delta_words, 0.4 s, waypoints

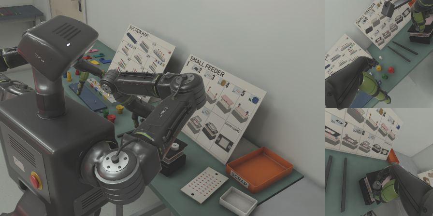R -29 657 978, 5 100 0, 100 -5 -2, 28, tips 16 23 125, 24 67 125, 6 66 125, -10 40 66, -22 39 59. L -248 603 1158, 0 100 1, -92 0 -40, 96, tips 15 12 123, 21 -106 124, 4 -106 125, -13 -107 122, -28 -104 102. Base. Camera 1563, 2 50 87, 100 -5 0

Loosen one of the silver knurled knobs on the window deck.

R right 2 down 2 ccw 2 close 26t505547478i497479492m499480491r500500495l501501497 L right 1 tipaway 0 B500500500
